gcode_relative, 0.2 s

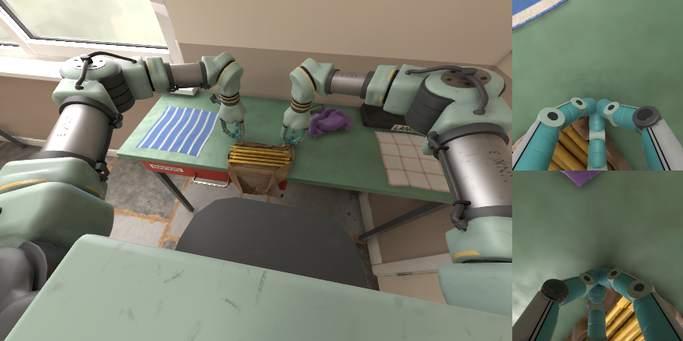R 573 -40 766, 3 1 -100, -100 -2 -3, 0, tips 0 -5 148, 5 3 148, -9 4 148. L 567 177 768, 3 1 -100, 100 0 3, 0, tips 0 6 146, 7 -5 147, -7 -5 148. Base. Head 10 56. Camera 97 13 1243, 55 10 -83, 17 -99 0

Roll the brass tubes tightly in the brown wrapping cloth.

T1 G91 G1 X0.0 Y0.0 Z0.0 A0.0 B0.0 C0.0 S49.0
T2 G91 G1 X-0.7 Y-0.8 Z1.5
